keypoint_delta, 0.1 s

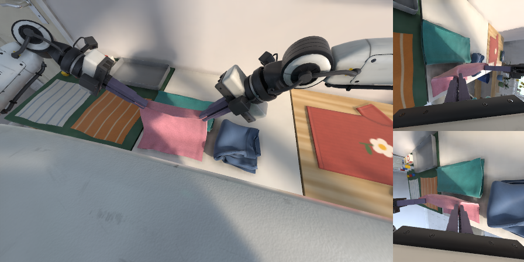R 27 337 249, -57 80 19, 72 60 -35, 4. L -181 338 300, 72 69 -13, 69 -72 -3, 3. Base. Head 14 60. Camera 1276, 0 87 50, 100 0 0

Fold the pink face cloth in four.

R501504500499499502505504498 L499504502497505502503499502 B500500500 E499499
